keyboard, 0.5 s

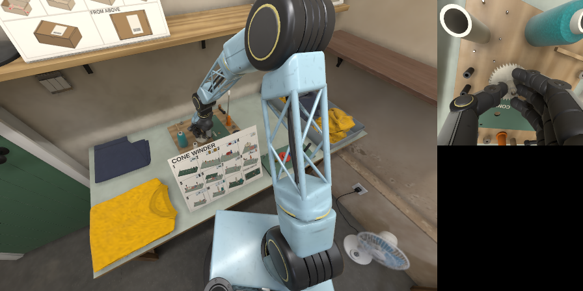R -94 731 621, -11 99 12, -69 -16 71, 11, tips 0 -16 175, 30 11 176, 0 19 178, -30 12 176. Base. Camera 1595, 0 81 59, 100 0 0

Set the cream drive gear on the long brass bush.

> d112 r9 w3 q1 x11
